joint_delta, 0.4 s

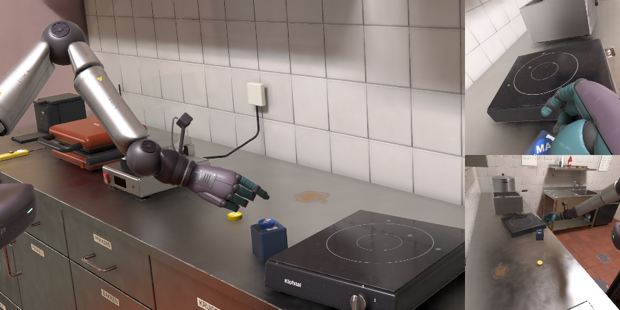R joints -58 57 -57 114 -18 -40 125, 633 156 149, 52 64 -56, 78 -63 1, 38, tips 15 10 125, 15 83 125, 6 43 74, -10 41 63, -22 39 58. Torso joints 773. Camera 929 -1368 648, -21 94 -26, 98 19 -9

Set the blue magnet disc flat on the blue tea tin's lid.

R479450482540477503489499t500500500i500501500m500500500r500499502l500500500
